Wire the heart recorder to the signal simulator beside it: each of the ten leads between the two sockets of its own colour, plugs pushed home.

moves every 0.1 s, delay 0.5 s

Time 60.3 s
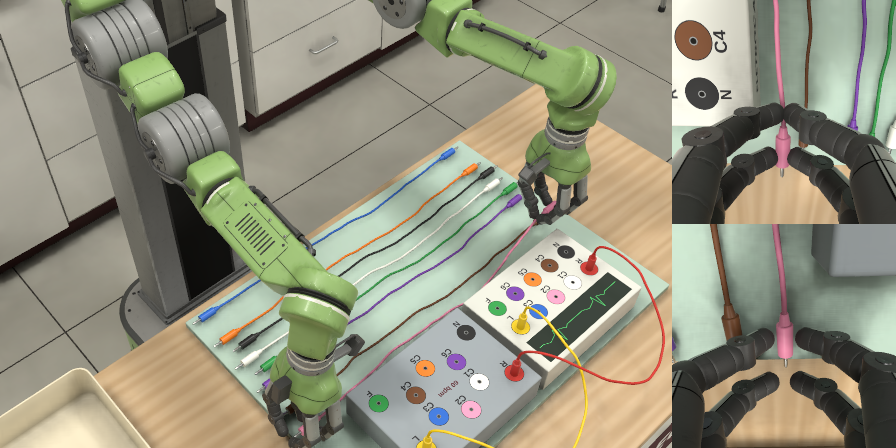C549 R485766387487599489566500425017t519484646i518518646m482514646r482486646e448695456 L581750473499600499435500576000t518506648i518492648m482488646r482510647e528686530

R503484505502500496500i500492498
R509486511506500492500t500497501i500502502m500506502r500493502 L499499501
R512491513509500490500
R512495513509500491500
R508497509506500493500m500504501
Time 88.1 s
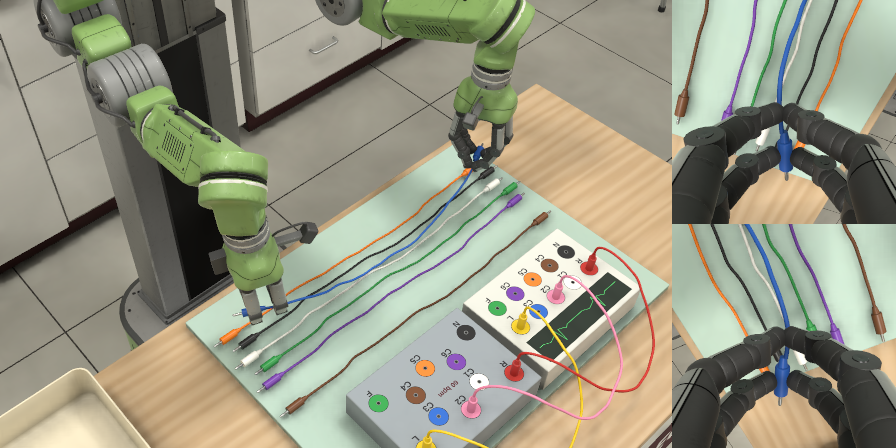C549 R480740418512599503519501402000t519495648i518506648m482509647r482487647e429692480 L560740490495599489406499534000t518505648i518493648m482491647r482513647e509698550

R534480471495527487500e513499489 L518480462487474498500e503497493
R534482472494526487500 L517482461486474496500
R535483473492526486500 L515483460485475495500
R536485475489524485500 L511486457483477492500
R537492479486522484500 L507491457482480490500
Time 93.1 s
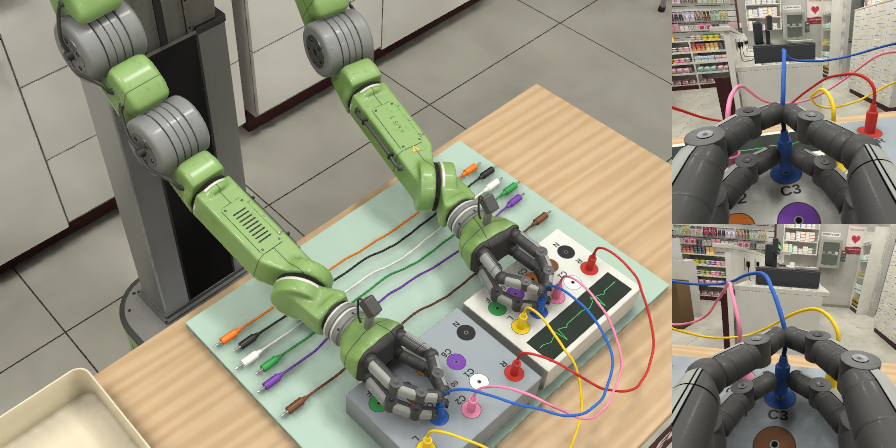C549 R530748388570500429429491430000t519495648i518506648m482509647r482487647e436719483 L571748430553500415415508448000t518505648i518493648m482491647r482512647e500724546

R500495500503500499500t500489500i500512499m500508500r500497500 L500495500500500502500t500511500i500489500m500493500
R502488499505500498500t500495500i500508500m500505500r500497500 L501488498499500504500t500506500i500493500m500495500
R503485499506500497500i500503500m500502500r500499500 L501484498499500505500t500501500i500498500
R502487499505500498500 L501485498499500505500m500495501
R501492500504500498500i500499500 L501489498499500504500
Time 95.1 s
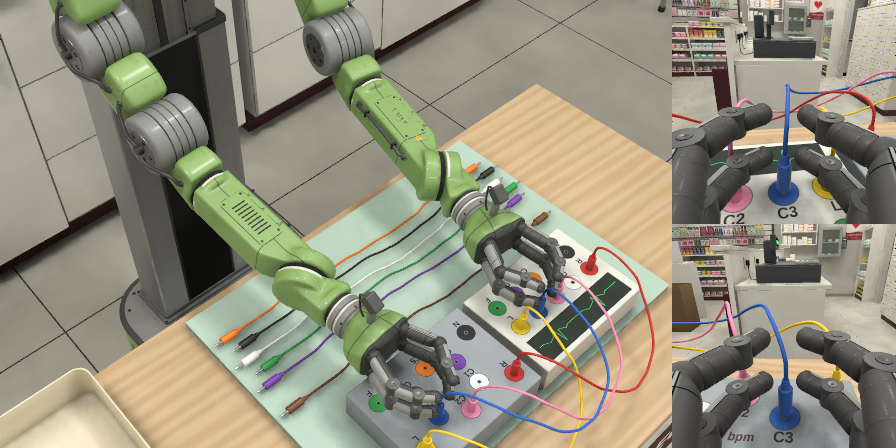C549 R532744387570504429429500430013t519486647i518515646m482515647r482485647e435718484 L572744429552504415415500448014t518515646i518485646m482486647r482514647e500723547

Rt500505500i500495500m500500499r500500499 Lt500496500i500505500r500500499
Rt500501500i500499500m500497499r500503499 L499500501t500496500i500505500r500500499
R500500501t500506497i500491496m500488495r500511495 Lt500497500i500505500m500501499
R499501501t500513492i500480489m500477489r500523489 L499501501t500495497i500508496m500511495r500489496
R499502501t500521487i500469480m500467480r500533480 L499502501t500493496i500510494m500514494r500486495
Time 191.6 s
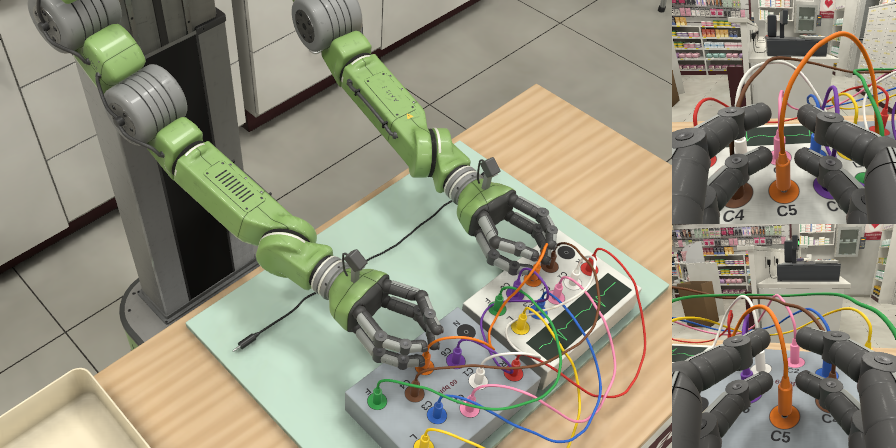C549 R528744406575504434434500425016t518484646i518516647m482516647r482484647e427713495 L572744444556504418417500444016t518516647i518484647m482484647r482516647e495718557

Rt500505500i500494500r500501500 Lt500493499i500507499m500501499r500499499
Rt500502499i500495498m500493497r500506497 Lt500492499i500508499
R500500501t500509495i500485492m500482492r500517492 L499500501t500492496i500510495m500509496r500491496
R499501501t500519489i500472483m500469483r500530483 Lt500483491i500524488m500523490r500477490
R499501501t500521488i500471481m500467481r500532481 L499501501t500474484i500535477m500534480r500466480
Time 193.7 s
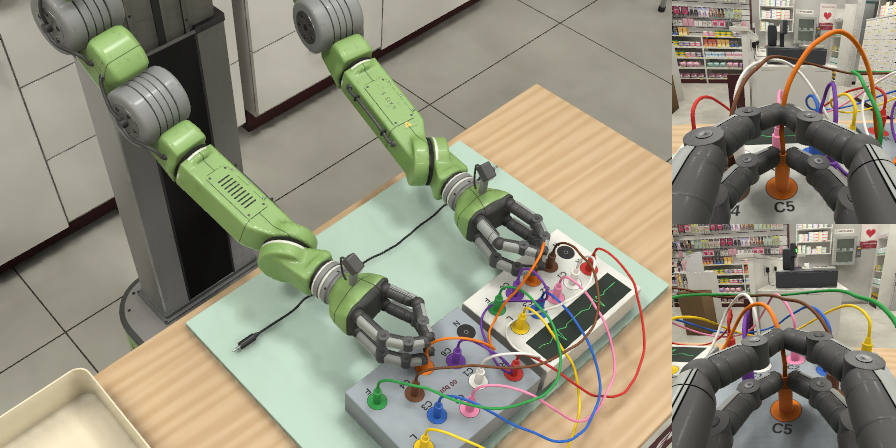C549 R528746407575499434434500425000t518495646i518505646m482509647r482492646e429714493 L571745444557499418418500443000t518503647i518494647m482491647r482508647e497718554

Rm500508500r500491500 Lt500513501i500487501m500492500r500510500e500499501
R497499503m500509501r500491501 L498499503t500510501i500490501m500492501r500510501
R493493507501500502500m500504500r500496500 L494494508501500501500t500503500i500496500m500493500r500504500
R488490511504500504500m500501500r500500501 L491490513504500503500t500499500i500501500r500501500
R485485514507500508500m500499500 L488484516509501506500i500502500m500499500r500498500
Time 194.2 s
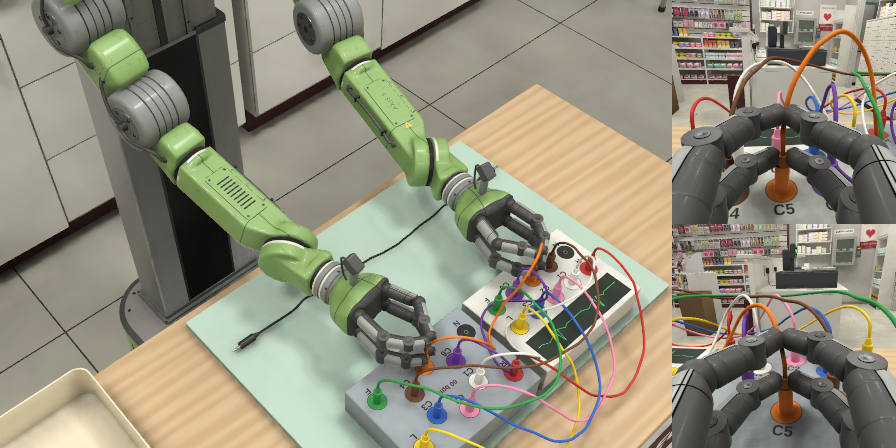C549 R528745406575499434434500425002t518490645i518508645m482511646r482489646e428716495 L572745444557499418418500443003t518510646i518491646m482489646r482510646e496718556

R485479515510499511500 L488478517513501508500m500502500
R484473513514500516500m500499500r500501500e484476513 L490473519517500512500e493494511
R482470510517501520500 L493471520522499515500
R480470504519502522500 L499471521524498516500
R479475500520502522500 L504475523525497517500m500501500
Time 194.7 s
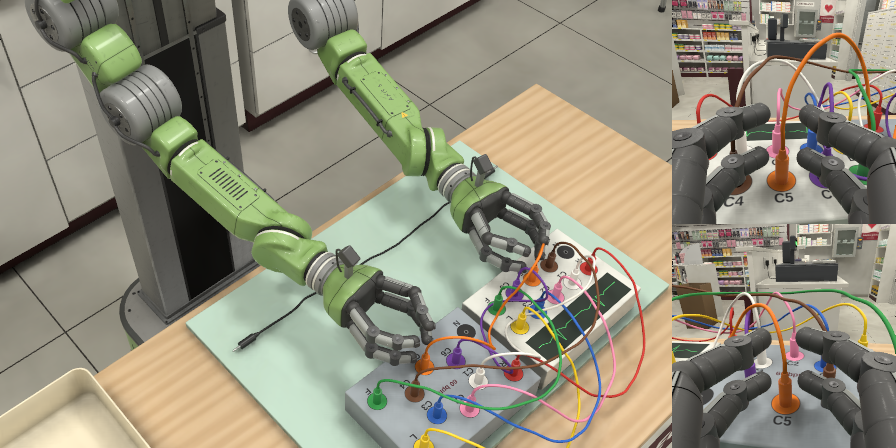C549 R523742411575510434434500425016t518484646i518517647m482518647r482483647e422715500 L568741449556510417417500444017t518517647i518483647m482481646r482517647e492718562

R476480496520501522500 L509479525524499517500
R474486495519497522500 L511485528524503516500
R473494498517489520500e513487477 L509495529522510514500
R473500501514482518500e511494475 L506501528520517511500
R474506503511478517500 L502507528518523509500
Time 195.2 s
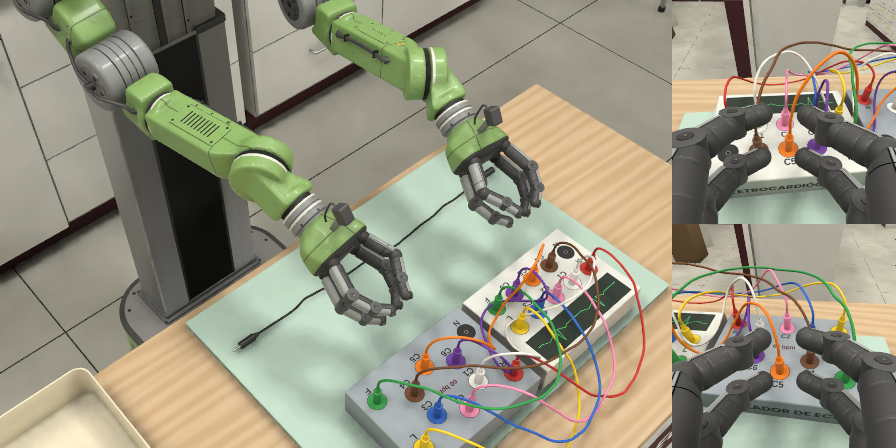C549 R513729414562553443432500426017t518484646i518517647m482517647r482483647e417701503 L567729460549553431419500442017t518517647i518484647m482483646r482516647e490711565

R475509504509476515500 L500508526516525507500
R476513506507475514500 L498513525515526505500
R478513507505474514500 L498513524515526503500
R479514508503474514500 L497515524514527502500
R479515509502474513500 L496515523513527501500
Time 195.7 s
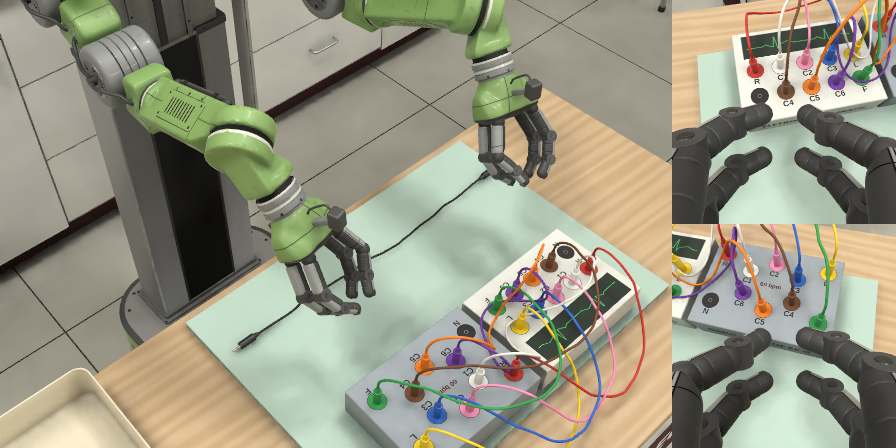C549 R500729414550582473453500412017t518484646i518517647m482517647r482483647e422694493 L569729475521582447407500464017t518517647i518484647m482484646r482516647e501701559

R478516510501473512500 L494516523513527500500
R478516511500473512500 L493516524513526498500
R477517511499474513500 L493517524512527497500
R478517511498474513500 L493518525511527496500
R477519512496474512500 L493518525511526495500
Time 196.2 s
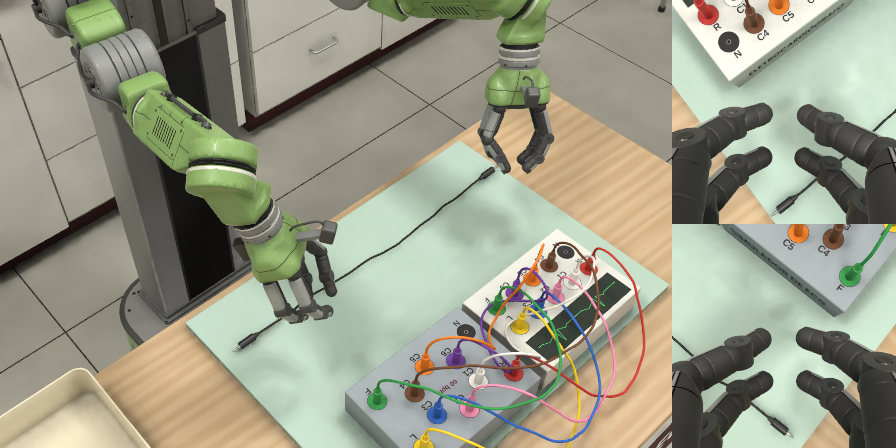C549 R489736418537593497492499400017t518484646i518517647m482517647r482483647e425689485 L567736486498593462400500505017t518516647i518484647m482484646r482516647e509695556

R477521513495474511500 L492520526511526493500e491507503
R477525512495475510500 L492525525510525493500
R479528511495478509500 L493529523508523493500
R486529508496485506500 L495529515505515495500
R493525504 L498525507
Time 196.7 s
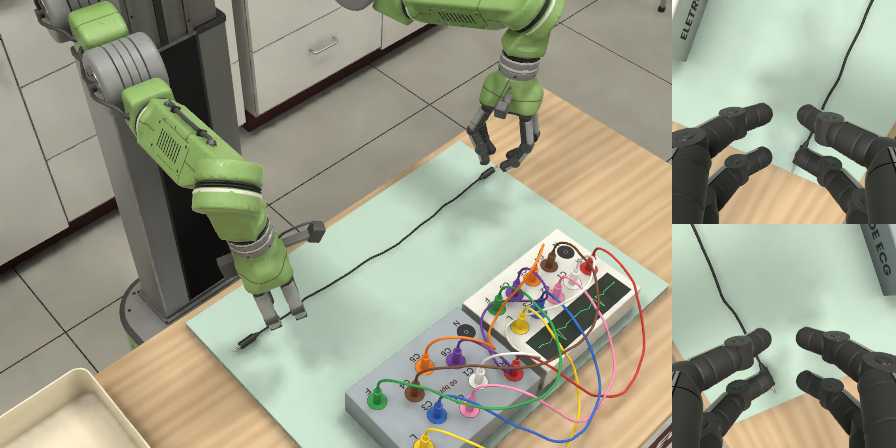C549 R476746424513599506543500410017t518484646i518517647m482517647r482483647e426690484 L564746500492599487416500554017t518516647i518484647m482484646r482516647e509696556

R499515501 L500515501
R500506499 L500506500
R500501500
R499499501
hold
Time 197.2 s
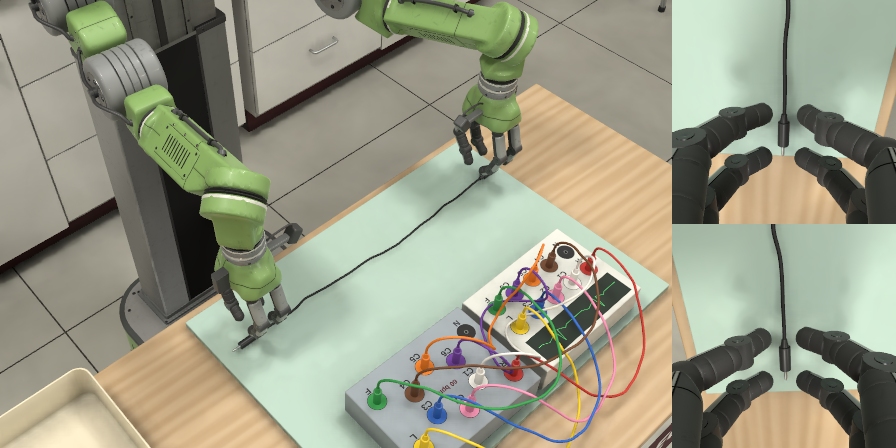C549 R469759428501600502566500425017t518484646i518517647m482517647r482483647e423698490 L562760508498600498434500575017t518516647i518484647m482484646r482516647e504703559

hold
hold
R500499500 L499499500
hold
R499499501
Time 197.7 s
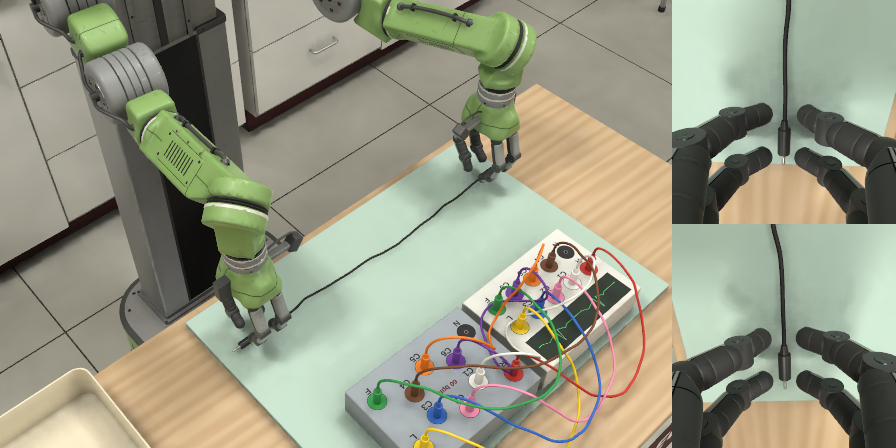C549 R469760428501600502565500424017t518484646i518517647m482517647r482483647e423699490 L562760508499600498434500575017t518516647i518484647m482484646r482516647e504704559

hold
hold
R499504501 L499504501
R499510501 L500508501501501500500
R499512501 L500511501
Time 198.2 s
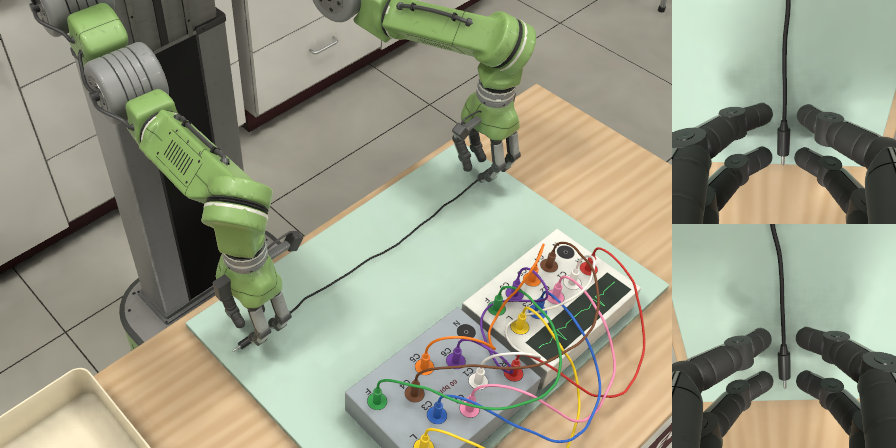C549 R469760428501600502565500424017t518484646i518517647m482517647r482483647e423698490 L562760508499600498434500575017t518516647i518484647m482484646r482516647e504704559

R499512500 L500511500
R499511500 L499511501
R499509501 L499509501
R499505501499500500500 L499505501
hold
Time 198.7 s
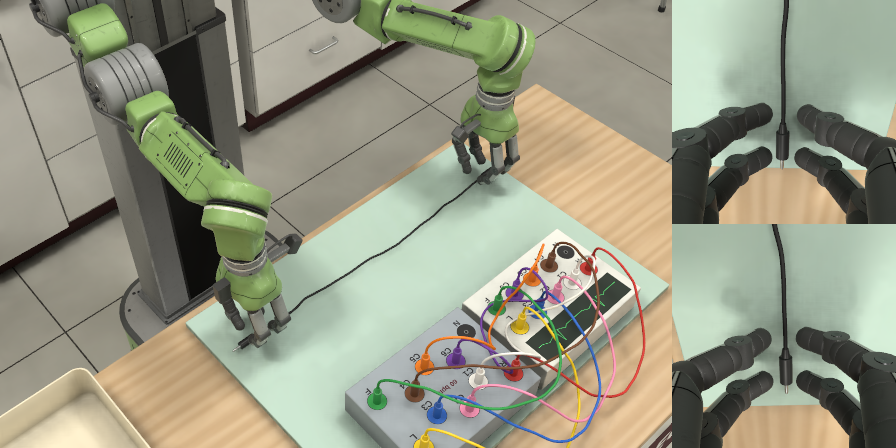C549 R469764428501600502565500424017t518484646i518517647m482517647r482483647e423700490 L562764508498600499434499575017t518516647i518484647m482484646r482516647e504704559

hold
Rm500499500
hold
Lm500500501
Rt500502500i500497500m500497500r500503500 Lt500497500i500503500m500502501r500498501
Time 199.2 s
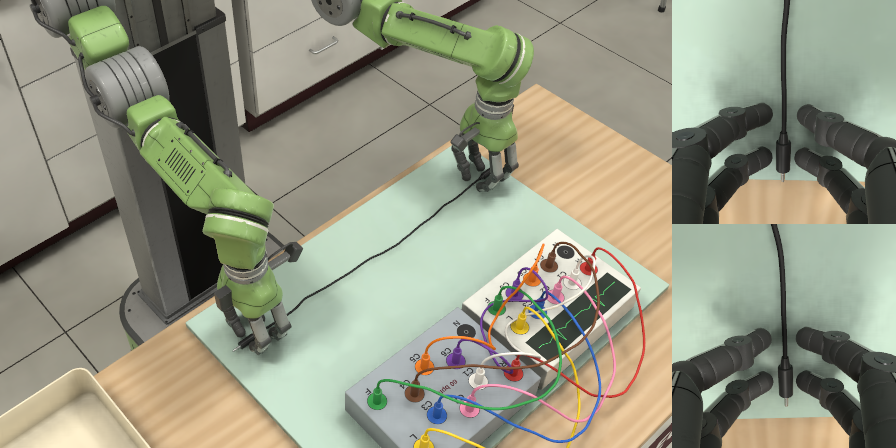C549 R469766428501600500565500424017t518484646i518517647m482517646r482483646e423701490 L562766508499600499434500575017t518516647i518484647m482483646r482516646e504705559

Rt500505500i500495500m500495500r500505500 Lt500495500i500505500m500504500r500496500
Lt500495500i500505500m500505500r500495500
Rt500505500i500495500m500495500 Lt500495500i500505500m500506500r500494500
Rt500505500i500495500m500495500r500506500 Lt500495500i500505500m500505500
Rt500505500i500495500m500495500 Lt500495500i500505500m500505500r500494500
Rt500505500i500495500m500499500r500506500 Lt500495500i500505500m500501500r500493500
Rt500505500i500495500r500507499 Lt500495500i500506500
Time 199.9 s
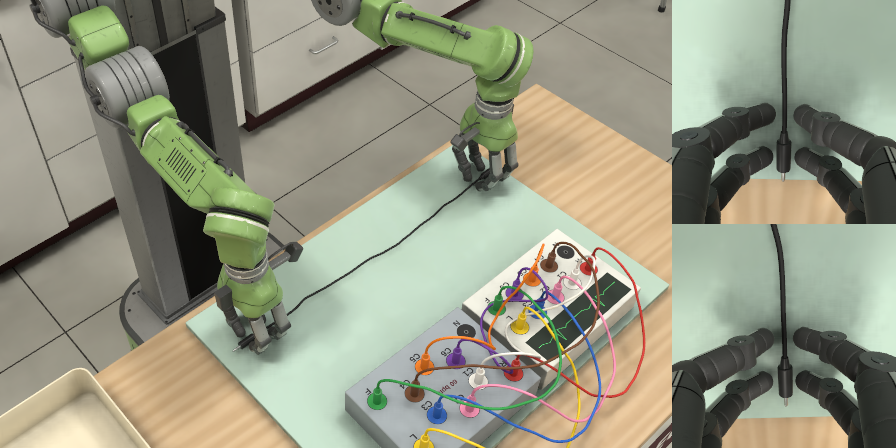C549 R469766428501600501565500424009t518488646i518513647m482514647r482484647e423701490 L562766508499600499434500575008t518512647i518488647m482485647r482516647e504705558

Rt500505500i500494500 Lt500494499i500506499r500498499
Rt500506499i500493499r500507499 Lt500493499i500508499
Rt500503499i500496499m500497499r500502499 Lt500494497i500508496m500507497r500491497
Rt500508497i500491496m500491497r500507497 Lt500491495i500512494m500513495r500486495
Rt500510495i500488494m500487495r500511495 Li500512494r500486495
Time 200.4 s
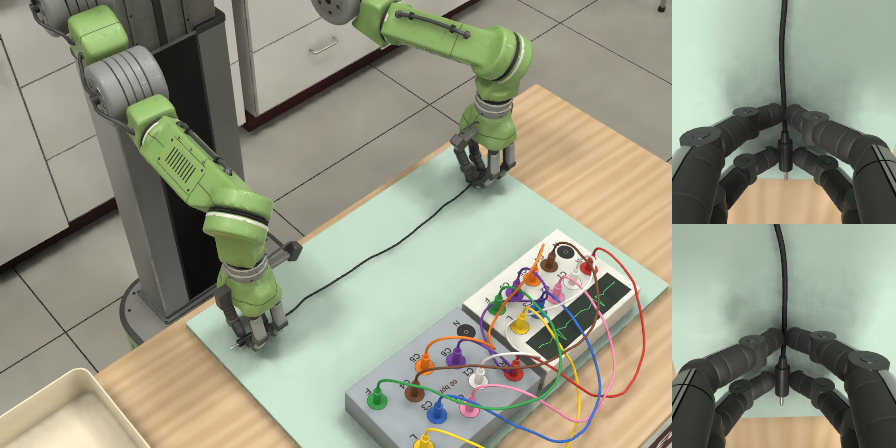C549 R468766428501600501565500424000t518494647i518508648m482512647r482486647e423701490 L562766509499600500434500575000t518507648i518493648m482488647r482514648e504705558

Rr500511496
hold
hold
hold
hold
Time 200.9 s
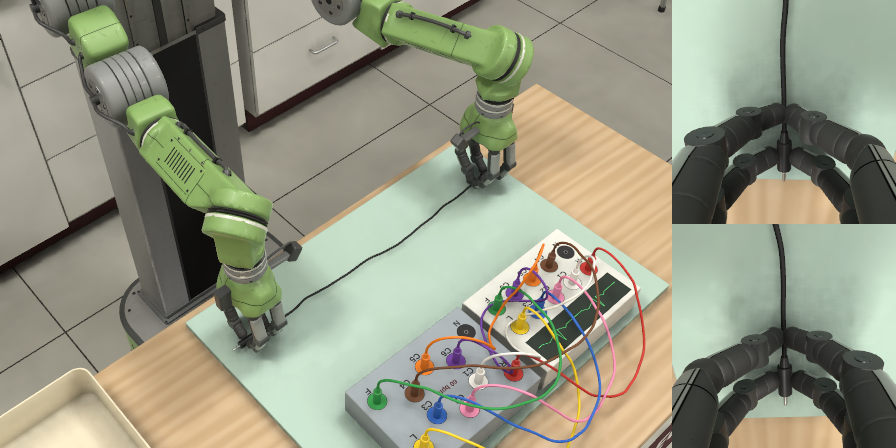C549 R469766428501600501566500424000t518494648i518507648m482511647r482489647e423701490 L562766508499600499434500575000t518506647i518494647m482489647r482512647e504705558

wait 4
R499502501 L499502500
R500496502 L498496500
R501489502 L498489499
R502483502 L498483498
R500483503 L497483500
R500489503 L497489501
Re501502499
hold
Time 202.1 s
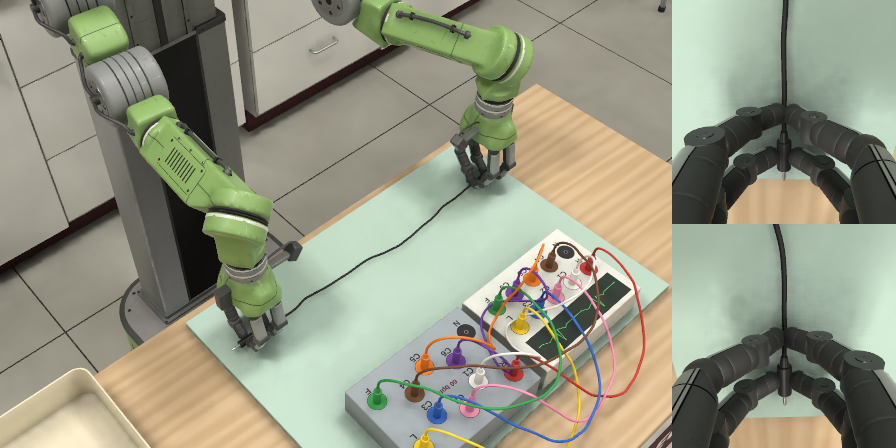C549 R469765428501600501565500424000t518494647i518507648m482511647r482489647e423700490 L562765508499600499434500575000t518506647i518494647m482489647r482511647e504705559

hold
hold
hold
hold
R498500501 L499500501
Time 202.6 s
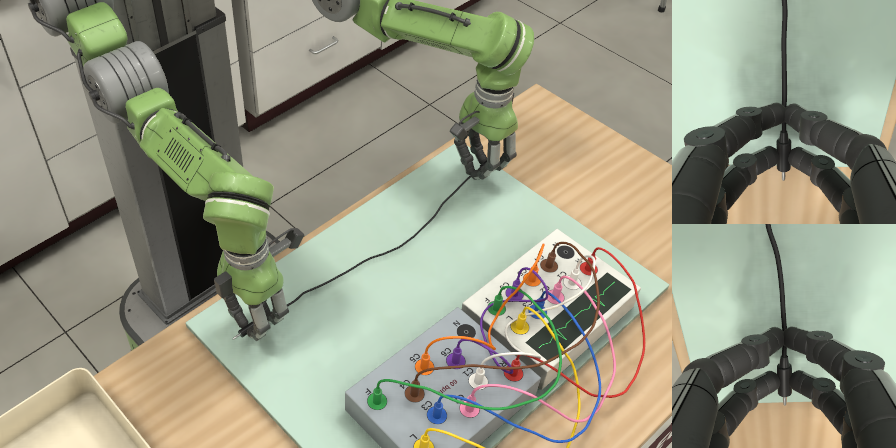C549 R469760429501600501566500424000t518494647i518507648m482511647r482489647e423700490 L561760508499600499434500575000t518506647i518494647m482489647r482511647e504704558

L499500501
hold
hold
R506492499500504500500 L502492496500495500500
R512483498500508500500 L504483491500490500500
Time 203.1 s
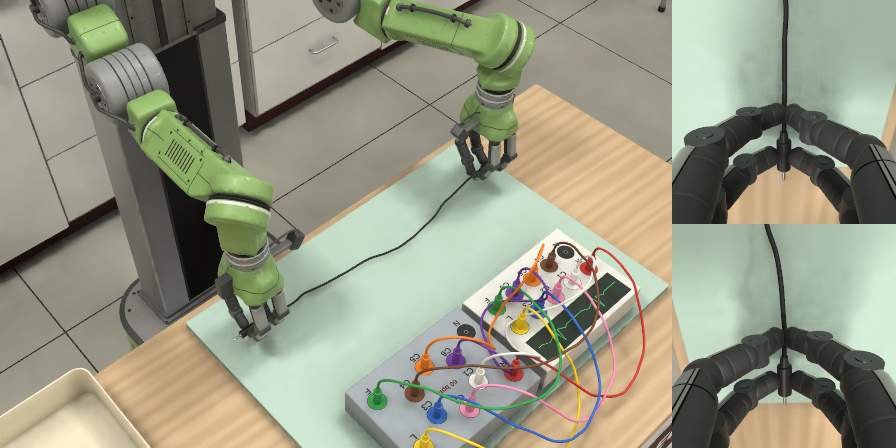C549 R469760429501600501565500424000t518494647i518507648m482511647r482489647e423699490 L561760507499600499434500575000t518506647i518494647m482489647r482511647e504704558

R521472495500514499500 L509472484499483500500
R527466493501519498500 L512467479498477501500
R531464490502523495500 L516465476496473503500
R532468489503524493500 L517469476493473504500
R531472488504524491500 L517471477491473503500
R529474488503524490500 L516473478490473502500
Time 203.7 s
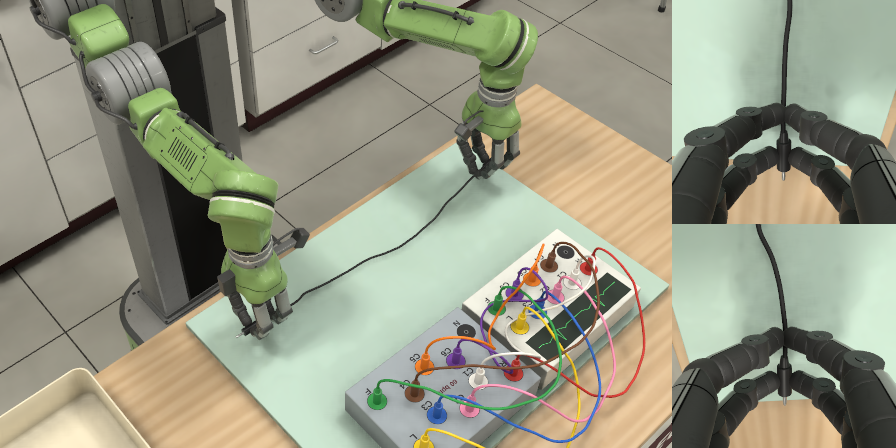C549 R473756428501600501560500420000t518494647i518507648m482511647r482489647e426696488 L562756505499600499427500569000t518506647i518494647m482489647r482511647e506700556

R528476489502524490500 L516475479490472502500
R527477490500524489500 L516477480489473501500
R527478490499524489500 L515477480489473500500
R527478490499524488500 L514478480488473499500
R528479490498524488500 L514479479488473498500
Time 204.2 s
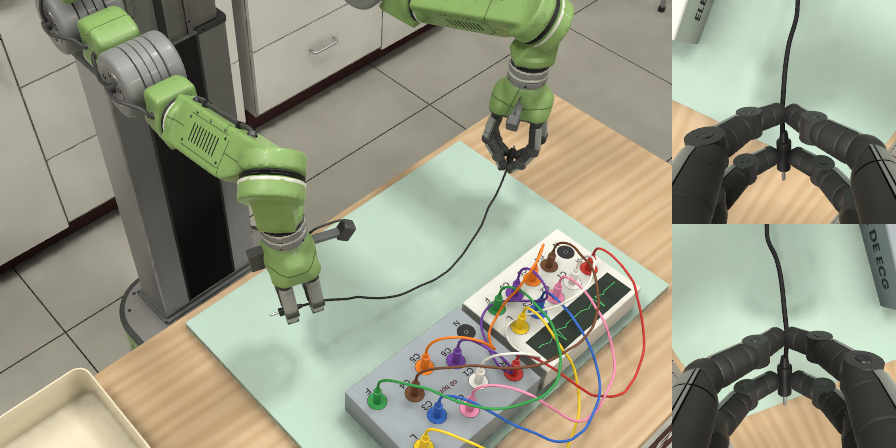C549 R489740422512599503523500403000t518495647i518506647m482511647r482489647e433685480 L571740492496599488404500529000t518506647i518494647m482489647r482511647e515689549

R529480491496523487500 L513481479488474496500
R531482493495522487500 L513482479487475494500
R532484495493521486500 L512484479486476493500
R535488498491520485500 L510488477485477491500
R539493502489517483500 L508493475484479488500
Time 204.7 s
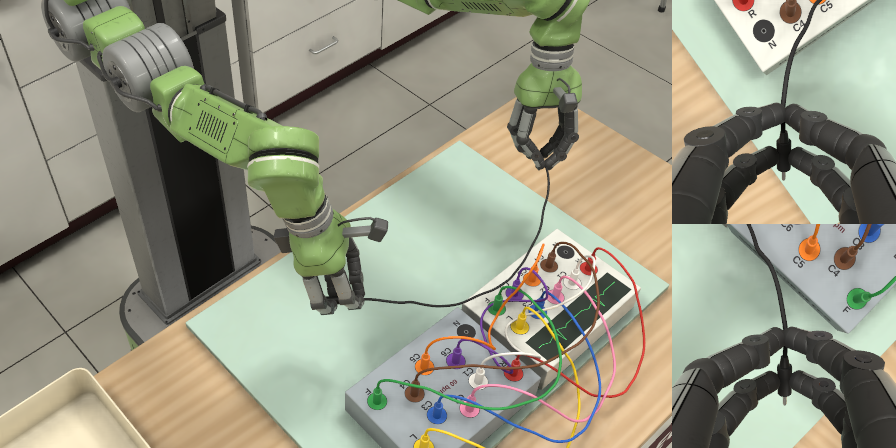C549 R506728415532594493476501403000t518495647i518506647m482511647r482489647e436682478 L580728479508594468403499476000t518506647i518494647m482489647r482511647e517685548

R542502508487510480500e502511510 L505502475482485485500e480530505
R543511513485504478500 L502511476480492483500
R538520517483499477500 L498520481479498481500
R532525518482496476500 L496524485478501480500
R520528515482496476500 L495528492478501480500
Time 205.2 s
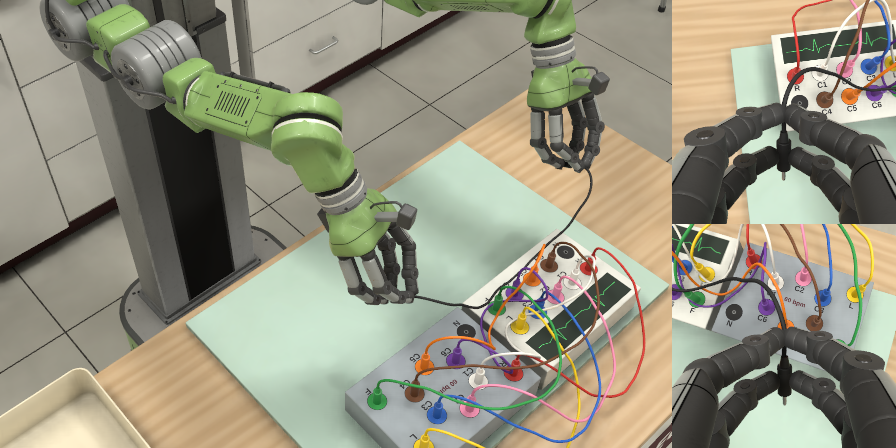C549 R522721412546584470445500416000t518495647i518507647m482511647r482489647e439686484 L587721468532584456419500441000t518506647i518494647m482489647r482511647e512690548

R510529512482497476500 L494529498478501480500
R501527509484498478500 L494528502480501481500
R496525507486499481500 L495525505483500483500
R494520505488500484500 L496521505486500486500
R494515503491500489500 L496517504490500490500
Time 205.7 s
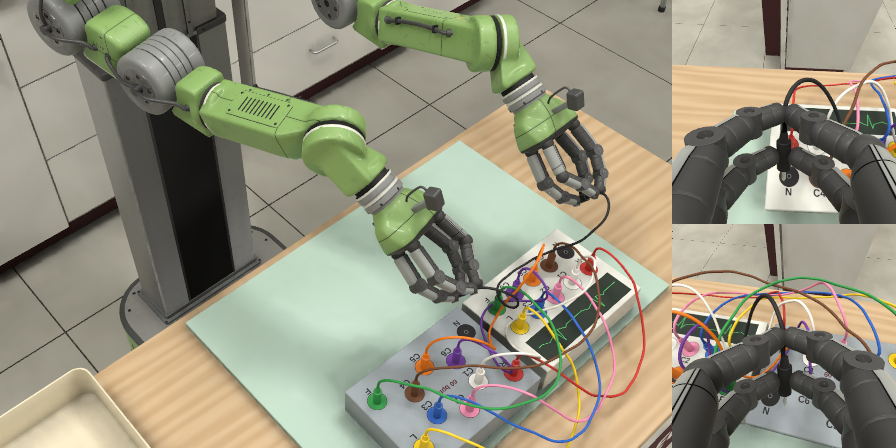C549 R544729418573546450443501418000t518495647i518506647m482511647r482489647e434700494 L589729457559546434426499433000t518506647i518494647m482489647r482511647e500708556

R496509502494500492500 L496510502493501494500
R498505502496500494500 L495505501495501495500
R498506502497500495500 L497504502495500496500
R498503502498500497500 L499503503497499497500
hold
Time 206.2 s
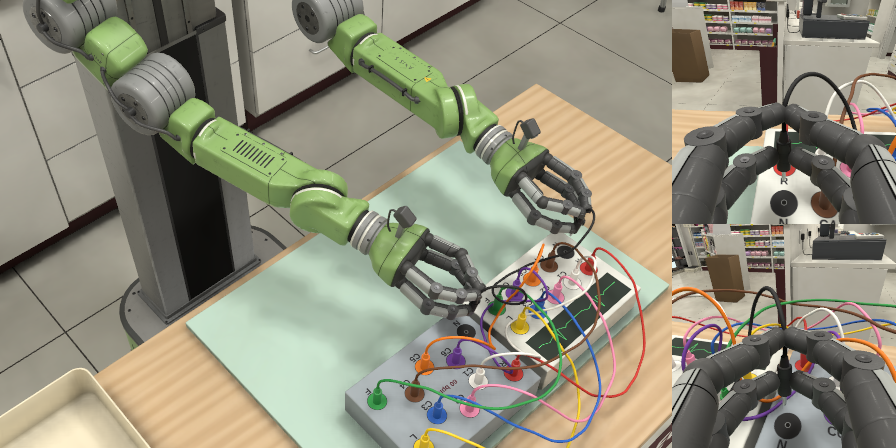C549 R544739421583512445444500417000t518495647i518506647m482511647r482489647e430712497 L587739458566512426425500434000t518506647i518494647m482489647r482511647e495718562

hold
hold
R499505500498500500500 L499504501
R499510500 L498509501499500501500
R500512500498500500500 L498511501
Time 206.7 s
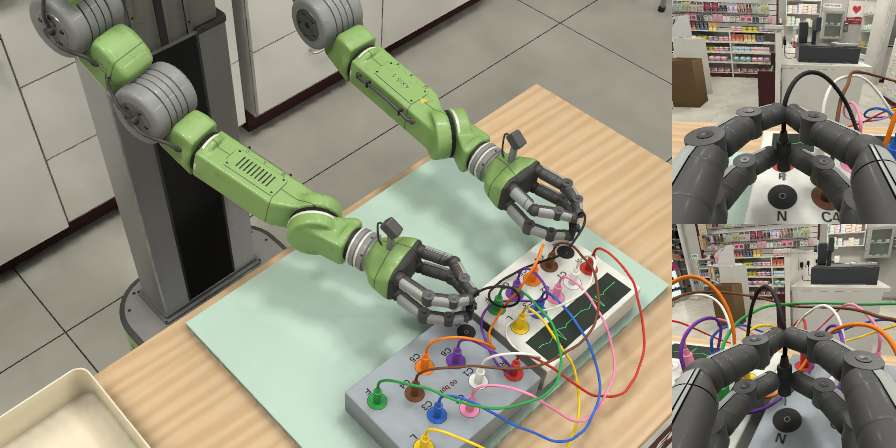C549 R543741422583502444444500417000t518495647i518506647m482511647r482489647e430714497 L586741458566501425425500434000t518506647i518494647m482489647r482511647e495720562

R500508500 L499509500
R499508500 L499508500
R499506500 L499506501
hold
R499501501500500501500 L499501501
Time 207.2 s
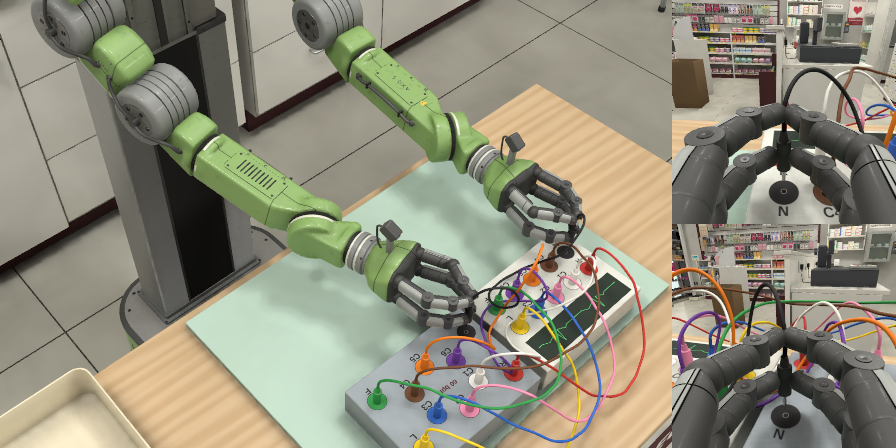C549 R543744421583501444444499417000t518495647i518506647m482511647r482489647e432714496 L586744458566501425425499434000t518506647i518494647m482489647r482511647e496720561

R499501501
hold
L499501500
R499503500 L499503500
R499506501 L499506501
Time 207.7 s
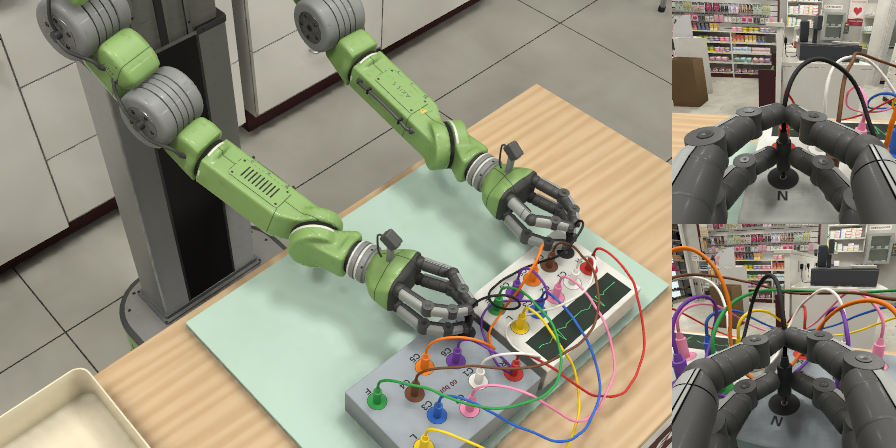C549 R543747421583501444444498417000t519495647i518506647m482511647r482489647e433715495 L586747458566501425425499434000t518506647i518494647m482489647r482511647e496720560

R499508501 L499508501
R499509501 L499509501
hold
R499506500
hold
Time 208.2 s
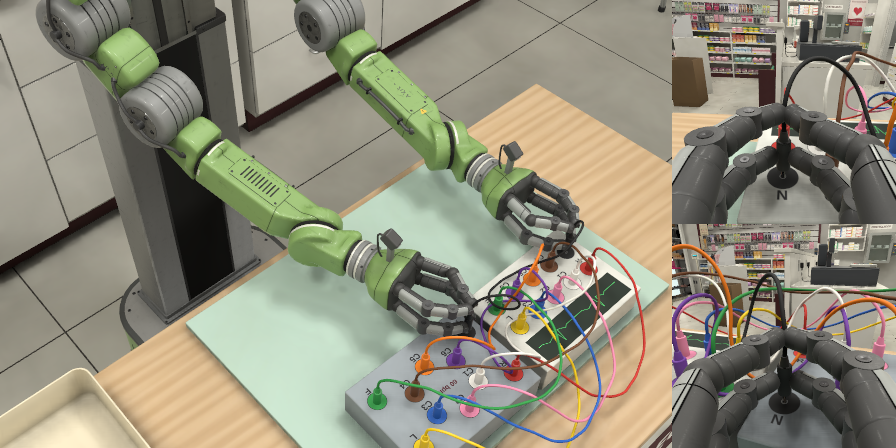C549 R543747421583501444444498417000t519495647i518506647m482511647r482489647e433715495 L586747458566501425425499434000t518506647i518494647m482489647r482511647e497720560

hold
hold
R499503500500500500500t500507497i500490495m500490496r500509496 L499503500t500493496i500510495m500511495r500490496
R499501501t500500498i500498497m500496498r500503498 L499501501500500500500t500500498i500502497m500504497r500496498
Rt500491499i500507498m500503499r500497499 Lt500507499i500493499m500497499r500503499
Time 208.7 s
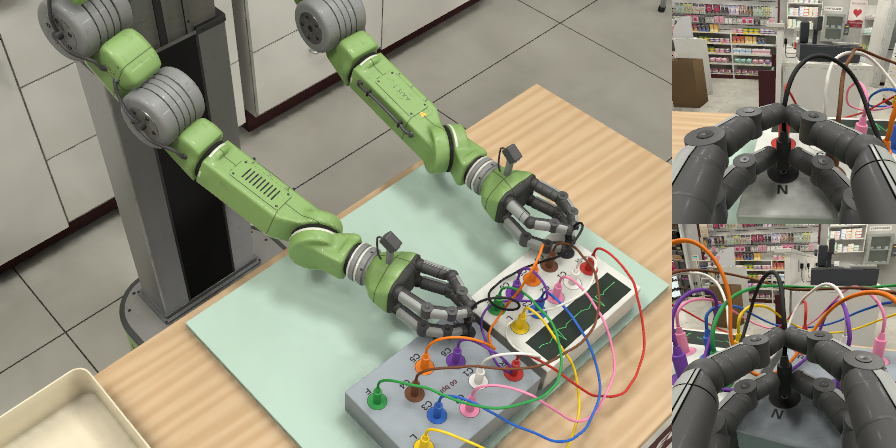C549 R543748421583500444444498417000t519495647i518507647m482511647r482489647e434715495 L586748458566500425425499434000t518506647i518494647m482489647r482511647e497720559

R499500500t500489500i500510500m500505500r500495500 L500500501t500510500i500490500m500495500r500505500
R500496500501500501500t500489500i500511500m500506500r500495500 L500495500501500501500t500510500i500489500m500494500r500505500
R501487499502500501500t500495501i500506501 L501487499502500501500t500505500i500493500m500496500
R501485500502500501500t500499500m500502500 L500485498i500497500
R500486500502500501500 L500486498502500500500
R500492500 L500492499
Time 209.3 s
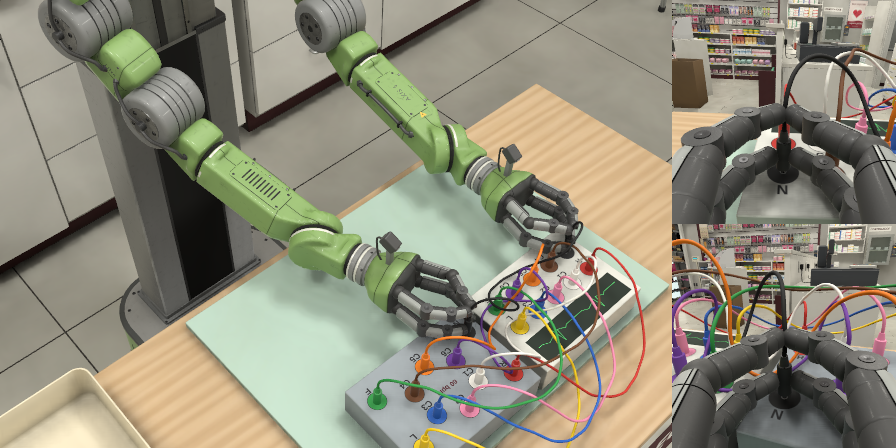C549 R543749421583500444444498417007t519488646i518511646m482513646r482486646e433715495 L586749458566501425425499434006t518512646i518490646m482487646r482513646e497721560

hold
Rr500501500 L500499500
Lm500501500
hold
hold
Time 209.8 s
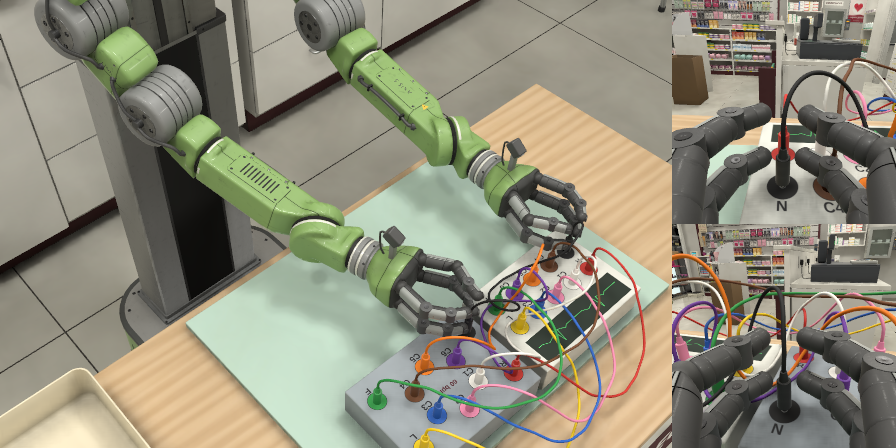C549 R544744421583503444444499417018t519483647i518517647m482517647r482483646e432714496 L586744457566503425425500434018t518517646i518483646m482483646r482517647e496720560

hold
R499498501 L499498500
hold
hold
L499499501
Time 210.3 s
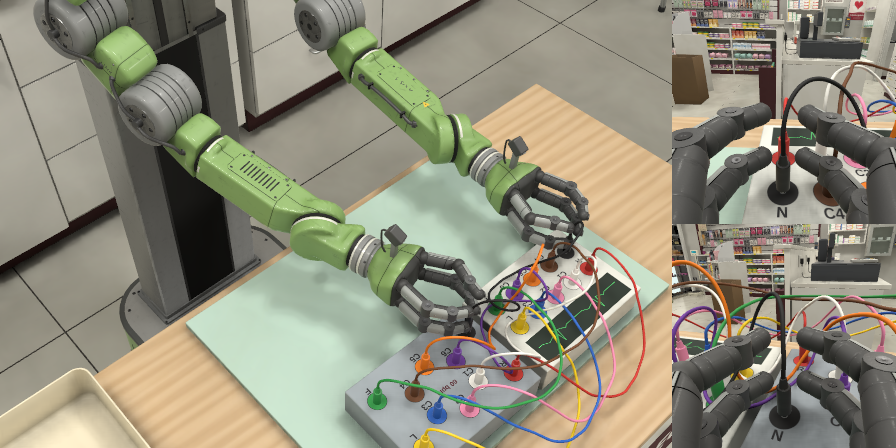C549 R544744420583504444444499417017t519483647i518517647m482517647r482484646e432714496 L587744457566504425425500434018t518517646i518483646m482484646r482517647e496720560

hold
Rt500505500i500495500m500495500r500505500 Lt500496500i500505500m500505500r500495500
R499500502501500499500 L499500501
Rt500505500i500495500m500495500r500505500 Lt500496500i500505500r500495500
Rt500505500i500494500m500495500r500505500 L499500501t500496500i500505500m500505500r500495500
Rt500505500i500495500m500495500r500505500 Lt500496500i500505500m500505500r500495500
